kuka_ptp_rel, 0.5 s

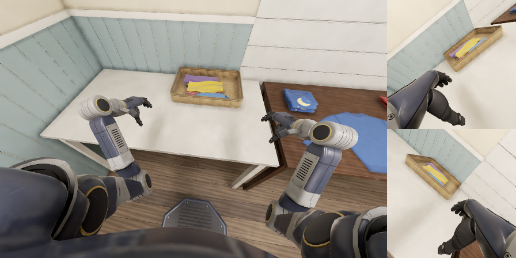R joints 45 22 -24 117 32 -93 -15, 472 -271 193, 16 8 -98, 97 19 17, 90, tips 15 -6 124, 21 99 125, 4 99 125, -12 100 122, -27 98 106. L joints 16 23 14 113 25 -97 -25, 482 299 192, 17 -9 -98, -98 12 -18, 90, tips 15 6 124, 21 -99 126, 4 -99 126, -13 -100 122, -28 -100 105. Torso joints 612. Base. Head 8 55. Camera 105 10 662, 57 8 -82, 14 -99 0

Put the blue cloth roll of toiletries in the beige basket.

END
